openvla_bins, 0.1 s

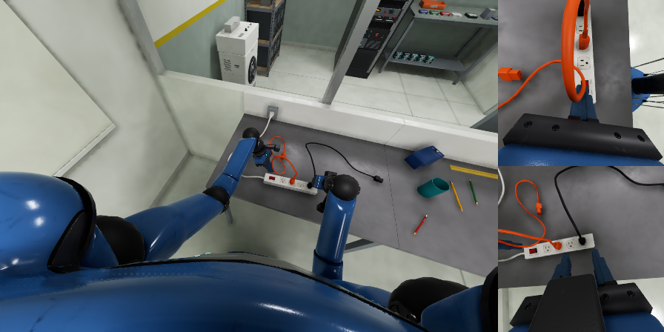R 300 70 698, 12 4 99, 97 22 -13, 42. L 111 18 855, 46 67 59, -44 74 -50, 0. Base. Camera 810, 0 -55 -83

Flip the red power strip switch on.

128 128 128 128 128 128 114 130 129 127 127 132 130 0 128 128 128
